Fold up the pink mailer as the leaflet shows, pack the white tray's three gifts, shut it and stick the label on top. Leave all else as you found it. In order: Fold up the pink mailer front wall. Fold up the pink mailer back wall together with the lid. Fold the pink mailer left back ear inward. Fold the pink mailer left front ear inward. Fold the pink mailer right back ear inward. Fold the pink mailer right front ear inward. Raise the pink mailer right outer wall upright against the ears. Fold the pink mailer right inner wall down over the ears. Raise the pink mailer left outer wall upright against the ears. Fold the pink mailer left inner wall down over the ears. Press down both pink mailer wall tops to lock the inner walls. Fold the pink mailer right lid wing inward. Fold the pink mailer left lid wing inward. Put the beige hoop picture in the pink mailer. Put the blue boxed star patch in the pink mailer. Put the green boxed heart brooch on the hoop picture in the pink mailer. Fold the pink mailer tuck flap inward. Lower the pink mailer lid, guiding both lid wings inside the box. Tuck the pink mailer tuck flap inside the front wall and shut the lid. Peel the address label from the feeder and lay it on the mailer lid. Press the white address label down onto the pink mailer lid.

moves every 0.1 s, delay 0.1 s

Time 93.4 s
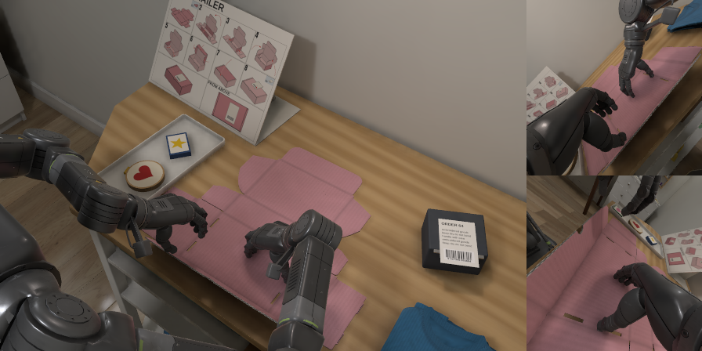C548 R498759421500600502424499565089t515495625i521599625m504598625r487599622l472599605e501706333 L456734419512599508418514444047t515484624i521422625m504422625r488421622l472420609e380713460

hold
Rt496502500 L501500503
hold
hold
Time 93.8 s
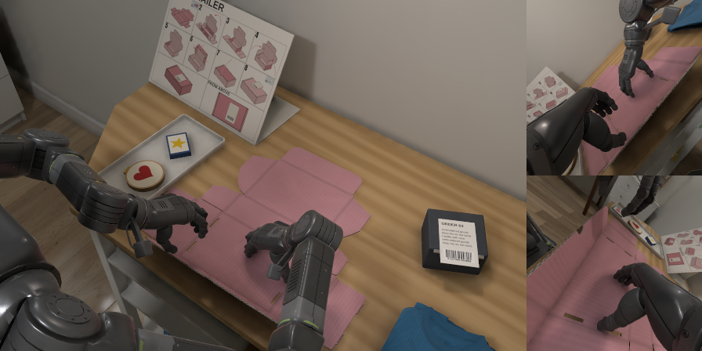C548 R498759421499600502424498565088t515495625i521599625m504598626r487599622l472599605e501706333 L457734420512599508418514444047t515484624i521422625m504422625r488421622l472420609e380713460

L500501502
Rm500505500
hold
R498507499m500506500 L500497506497499500500t500505500i500496500m500495500r500496500l500496500
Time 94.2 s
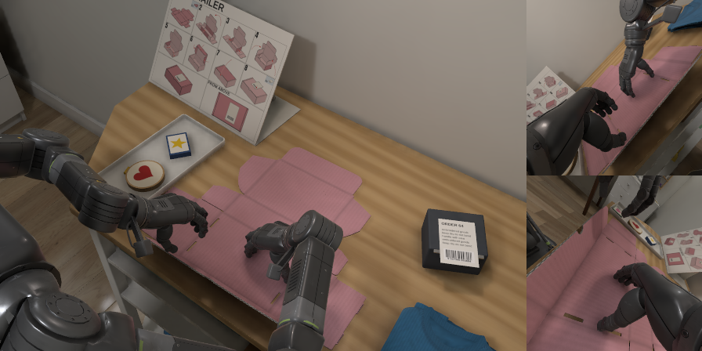C548 R498759421500600502424498565088t515495625i521599625m504598625r487599622l472599605e501706333 L456735420512599508418514444047t515484624i521422625m504422625r488421622l472420609e380713460

R497497501 L497490516490497497500t500511500i500490500m500490500r500490500l500490500
R496483504 L494482529482495495500t500515500i500486500m500485500r500486500l500487498
R494465507t500501499 L490475540475494492500r500489500
R493457507t503499500m500496500 L489471546470493491500t500506500m500494500l500496498
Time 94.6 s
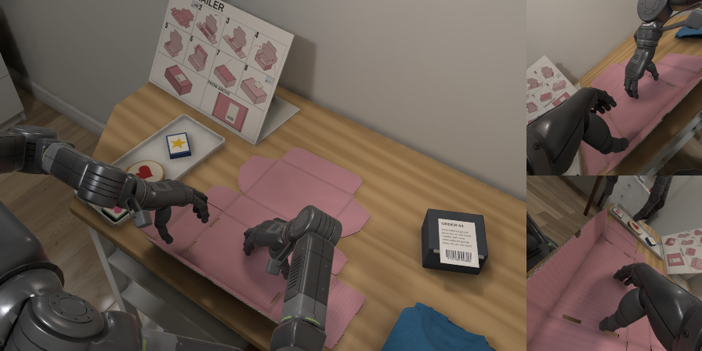C548 R497753422500600501424499565089t512497624i521599625m504604626r487599622l472599605e502704334 L455729429518598487422506437074t515498624i521408625m504408625r488408622l473408608e368712465

R494462504m500495500 L488469549468492490500e441487520
R496475502 L490474540473493491500
R499488501 L494484523485496495500
L498495506495499498500
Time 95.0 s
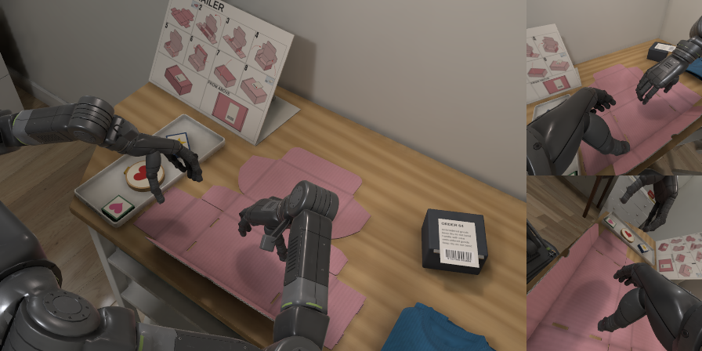C548 R495742424500600500424500565089t514495625i521599625m504599626r487599622l472599605e504700335 L452718444532584456428491431078t515500624i521407625m504407625r488406622l473409608e349708471

hold
hold
hold
hold
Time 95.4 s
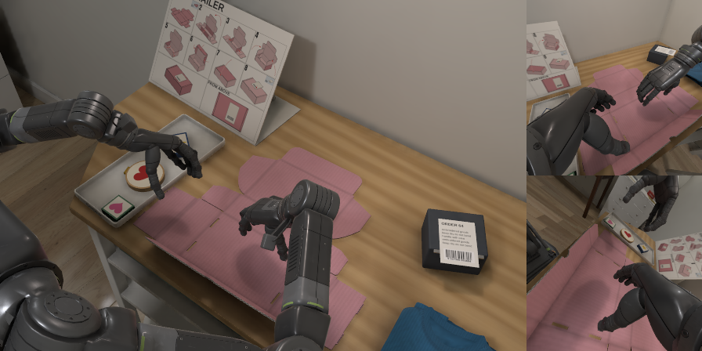C548 R496742424500600500424500565088t514495625i521599625m504599626r487599622l472599605e504700335 L452719444532584456428491431078t515500624i521407625m504407625r488406622l473409608e349708471

hold
L498499498
L498499497
L498499498
hold
